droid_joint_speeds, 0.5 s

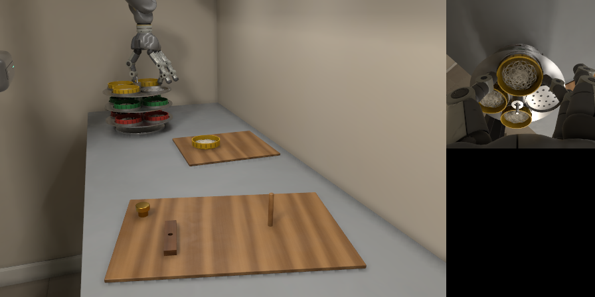R joints -29 54 15 68 -34 70 69, 606 420 190, 0 0 -100, 74 -67 0, 91, tips 0 -60 176, 30 108 169, 0 54 178, -30 108 170. Torso joints 916. Base. Camera 277 -1125 434, 37 87 -33, 92 -39 -1

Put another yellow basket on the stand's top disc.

[0.00, 0.00, 0.00, 0.00, 0.00, -0.01, 0.00, 0.40, 0.000, -0.011, 0.000, 0.000, 0.000, 0.000, 0.000, 0.012, 0.000, 0.000, 0.000, 0.000, 0.000, 0.000, 0.000, 0.000]
